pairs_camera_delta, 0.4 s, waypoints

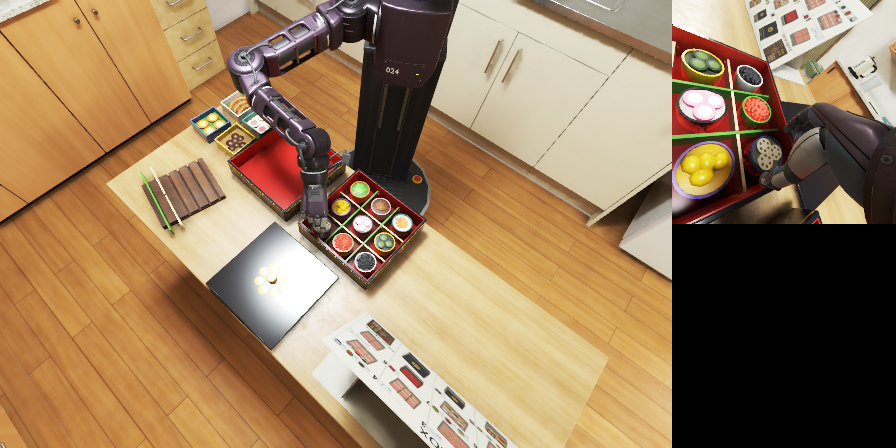R -38 -13 910, -1 46 89, 4 89 -46, 43, tips 13 1 104, 13 77 106, 5 36 62, -8 33 55, -18 32 49. Base. Camera 879, 2 -46 -89

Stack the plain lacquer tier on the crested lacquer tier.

position x=+0 y=-2 z=-4 grip=+1 thumb thumb_x=+0 thumb_y=-1 thumb_z=+0 index index_x=+1 index_y=+2 index_z=+0 middle middle_x=+0 middle_y=+0 middle_z=+6 ring ring_x=+0 ring_y=+0 ring_z=+2 little little_x=+0 little_y=+1 little_z=+1 | base forward=+0 left=+0 turn_left=+0.0
